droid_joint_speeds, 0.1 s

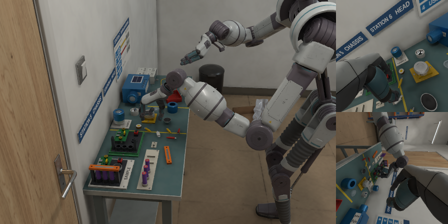R joints 43 50 -36 136 38 -47 -42, 609 -82 1073, 84 6 -53, 0 100 10, 12, tips 21 35 153, 23 81 154, 9 54 92. L joints 39 13 -15 104 4 -86 23, 747 180 885, 2 0 -100, -99 -12 -2, 39, tips 22 -18 154, 21 -100 155, 9 -54 93. Torso joints 517. Base. Camera 504 1614 1807, 10 -85 -52, -99 -11 -1

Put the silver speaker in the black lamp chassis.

[0.00, -0.01, 0.00, 0.00, -0.01, -0.01, 0.00, 0.90, 0.000, 0.000, 0.000, 0.000, 0.000, 0.000, 0.000, 0.000, 0.000, -0.11, 0.01, -0.16, 0.27, -0.14, -0.17, 0.29, 0.69, 0.001, -0.022, 0.000, 0.000, 0.025, 0.001, 0.000, 0.000, 0.000, 0.000, 0.000, 0.000, 0.00]
